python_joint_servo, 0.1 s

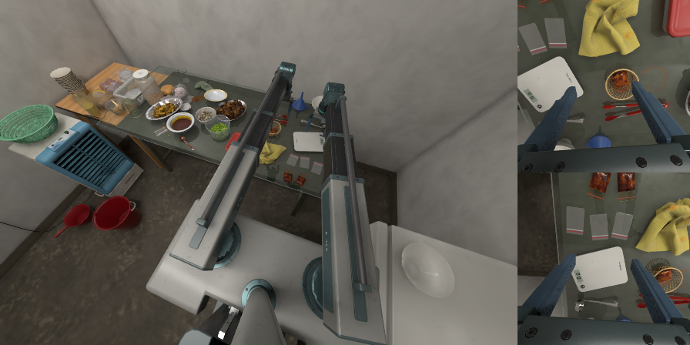R joints -11 137 137 1 -89 12, 714 -35 279, 1 2 -100, 1 100 2, 80. L joints 0 142 191 -1 -89 -1, 788 178 279, 1 2 -100, 1 100 2, 80. Torso joints 779. Camera 25 23 962, 46 17 -87, 35 -94 0
right.servo_j([-0.194, 0.137, 0.137, 0.020, -1.559, 0.203])
right.gripper.move(0.080)
left.servo_j([0.005, 0.142, 0.191, -0.019, -1.558, -0.010])
left.gripper.move(0.080)
torso.move(0.779)

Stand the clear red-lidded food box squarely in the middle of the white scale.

right.servo_j([-0.229, 0.139, 0.139, 0.086, -1.523, 0.271])
right.gripper.move(0.040)
left.servo_j([0.024, 0.128, 0.177, -0.085, -1.525, -0.054])
left.gripper.move(0.040)
